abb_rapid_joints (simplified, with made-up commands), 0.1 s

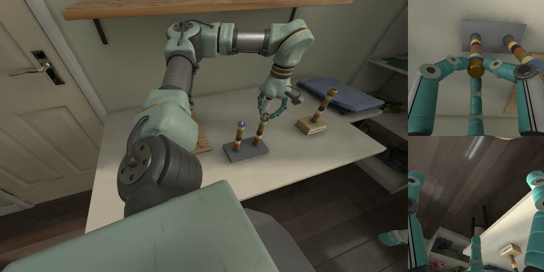R joints 117 18 -103 101 -96 98 138, 450 -34 227, 0 0 -100, 0 100 0, 142, tips 0 -82 147, 71 41 147, -71 41 147. L joints 122 67 -115 104 -113 112 -153, 440 408 195, 0 0 -100, -88 -48 0, 24, tips 0 20 146, 18 -9 146, -18 -10 147. Torso joints 254. Base. Head 67 46. Camera 56 77 551, 26 64 -72, 92 -38 0
T_ROB_R: MoveAbsJ [116.6,17.8,-103.0,100.5,-95.7,98.0,138.1], v10, fine, tool0;
T_ROB_R: g_MoveTo 142.1;
T_ROB_R: Set_thumb [0.0,-81.8,146.7];
T_ROB_R: Set_index [70.7,40.8,146.7];
T_ROB_R: Set_middle [-70.7,40.8,146.7];
T_ROB_L: MoveAbsJ [122.1,66.6,-115.1,104.0,-113.4,111.6,-152.9], v10, fine, tool0;
T_ROB_L: g_MoveTo 24.5;
T_ROB_L: Set_thumb [0.0,20.3,146.3];
T_ROB_L: Set_index [17.7,-9.4,146.5];
T_ROB_L: Set_middle [-17.7,-10.1,146.6];
Set_torso [254.4];
Set_base [0.0,0.0,0.0];
Set_head [67.4,45.8];

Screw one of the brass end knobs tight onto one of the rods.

T_ROB_L: MoveAbsJ [119.2,67.2,-111.2,104.1,-115.7,113.8,-115.0], v200, fine, tool0;
T_ROB_L: g_MoveTo 29.4;
T_ROB_L: Set_thumb [0.0,22.7,146.3];
T_ROB_L: Set_index [19.5,-11.2,146.5];
T_ROB_L: Set_middle [-19.8,-11.4,146.6];
Set_head [67.3,45.8];
